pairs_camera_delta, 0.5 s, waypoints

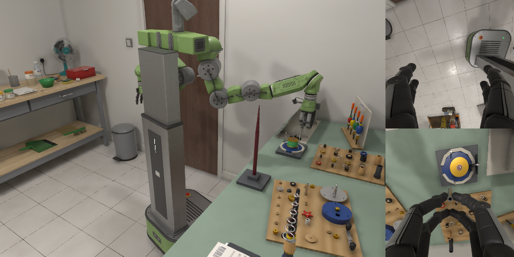R 606 -14 1519, 3 91 40, 64 -33 70, 5, tips 19 -10 147, 18 11 147, -18 5 145, -18 -6 145. L -359 -175 2101, 2 91 41, 63 30 -71, 126, tips 18 74 147, 18 -74 147, -18 -74 147, -18 74 147. Base. Camera 820, -3 -91 -41

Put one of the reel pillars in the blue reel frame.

R: position x=+5 y=+4 z=+17 rotation rx=+0.5 ry=+0.0 rz=+0.1 grip=-5 thumb thumb_x=+0 thumb_y=+10 thumb_z=-4 index index_x=+0 index_y=-16 index_z=-7 middle middle_x=+0 middle_y=-11 middle_z=-5 ring ring_x=+0 ring_y=+11 ring_z=-5 | L: position x=+0 y=+0 z=-1 rotation rx=+0.1 ry=+0.0 rz=-0.1 | base forward=+0 left=+0 turn_left=+0.0
